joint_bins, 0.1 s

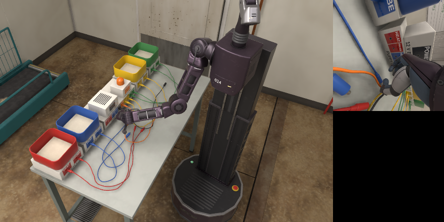R joints 22 1 51 65 -65 -72 38, 313 -473 28, -54 -6 -84, 12 -99 0, 13, tips 15 21 90, 14 57 91, 5 37 62, -8 33 55, -18 33 50. Torso joints 840. Base. Camera 1134 376 1262, -59 -40 -70, -59 80 4

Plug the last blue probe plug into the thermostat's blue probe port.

129 130 128 121 127 130 132 36 128 128 128 128 128 128 128 128 128 128 128 128 128 128 128 128 128 128 128
